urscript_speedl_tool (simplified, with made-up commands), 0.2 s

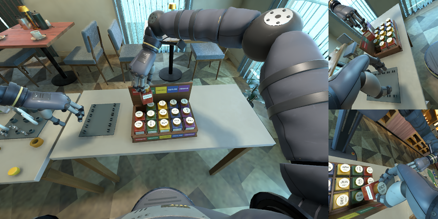R -79 332 392, -11 99 7, -50 0 -87, 29, tips 15 23 124, 24 67 126, 7 68 125, -10 43 56, -22 42 51. L -346 378 256, 0 100 0, -90 0 -44, 42, tips 15 -18 125, 24 -75 125, 7 -76 126, -10 -40 66, -21 -39 60. Base. Head -5 51. Camera 552, 0 78 63, 100 0 0

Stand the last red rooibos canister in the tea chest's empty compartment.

right: speedl(in_tool([-0.112, 0.043, 0.087, 0.08, -0.03, 0.66]), a=5)
right: rq_move(216)
right: set_thumb([0.000, 0.000, 0.000])
right: set_index([0.000, 0.000, 0.000])
right: set_middle([0.000, 0.000, 0.000])
right: set_ring([0.000, 0.000, 0.000])
right: set_little([0.000, 0.000, 0.000])
left: speedl(in_tool([0.000, 0.000, 0.000, 0.00, 0.00, 0.00]), a=5)
left: rq_move(142)
left: set_thumb([0.000, 0.000, 0.000])
left: set_index([0.000, 0.000, 0.000])
left: set_middle([0.000, 0.000, 0.000])
left: set_ring([0.000, 0.000, 0.000])
left: set_little([0.000, 0.000, 0.000])
set_base([0.000, 0.000, 0.00])
set_head([0.00, 0.00])
